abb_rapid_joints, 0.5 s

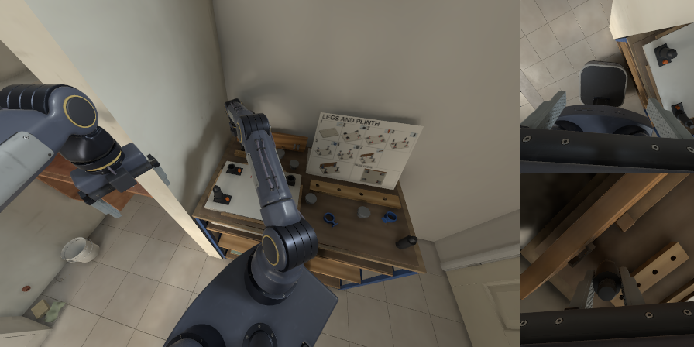R joints 21 62 -16 37 -11 70 -108, 602 -523 66, -2 -14 -99, -99 11 0, 32. L joints -44 25 0 80 -14 90 47, 377 -15 366, 0 0 -100, 0 -100 0, 110. Torso joints 579. Base. Head -46 52. Camera 25 -56 726, 42 -44 -79, -73 -69 0
T_ROB_R: MoveAbsJ [21.0,61.8,-16.3,37.3,-11.5,69.7,-108.1], vmax, fine, tool0;
T_ROB_R: g_MoveTo 31.8;
T_ROB_L: MoveAbsJ [-44.4,24.7,0.5,80.2,-14.3,89.5,46.8], vmax, fine, tool0;
T_ROB_L: g_MoveTo 110.0;
Set_torso [579.3];
Set_base [0.0,0.0,0.0];
Set_head [-46.5,52.1];

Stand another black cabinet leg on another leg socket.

T_ROB_R: MoveAbsJ [17.1,54.3,-16.5,47.4,-12.9,68.0,-108.1], vmax, fine, tool0;
T_ROB_R: g_MoveTo 25.8;
T_ROB_L: MoveAbsJ [-44.4,24.7,0.5,80.3,-14.3,89.5,46.8], vmax, fine, tool0;
Set_head [-46.4,52.1];
